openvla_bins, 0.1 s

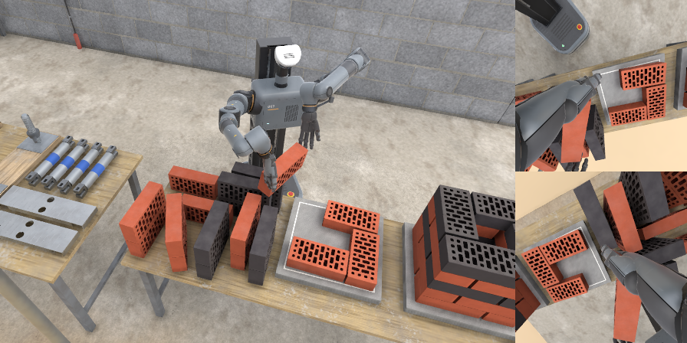R 120 5 1415, 85 21 48, -48 68 55, 27, tips 58 103 74, 33 140 100, 6 153 101, -23 151 88. L 246 -121 1542, 13 93 -34, 15 -36 -92, 28, tips 58 -103 74, 33 -143 96, 6 -153 101, -22 -146 95. Base. Camera 1455, 5 -69 -72

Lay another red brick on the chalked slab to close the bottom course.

128 128 128 128 128 128 68 128 128 128 128 128 128 128 128 128 128 128 128 128 128 128 128 128 128 73 128 128 128 128 128 128 128 128 128 128 128 128 135 128 139
